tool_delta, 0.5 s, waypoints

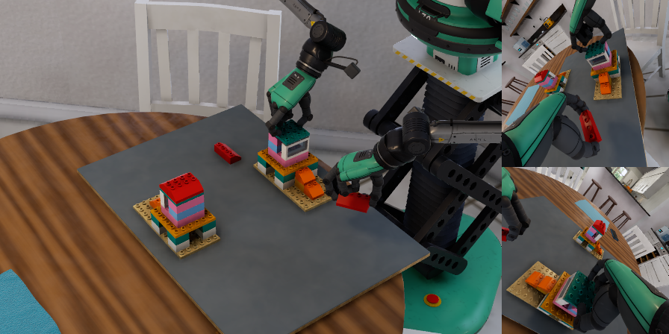R 92 1033 1439, -1 100 2, -80 0 -60, 30, tips 16 16 108, 16 78 108, 6 44 63, -10 43 56, -22 41 51. L 217 1060 1253, 1 100 0, 93 -1 -37, 59, tips 15 -9 124, 23 -83 125, 7 -84 126, -10 -43 56, -22 -42 51. Base. Camera 1162, 1 62 79, 100 -1 0

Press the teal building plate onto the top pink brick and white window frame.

R500502502500500500485t501507499i501492498m500500500r500499500l500500500 L500500500500500500485t500491500i499506500m499503500r500500500l500500500 B500500500
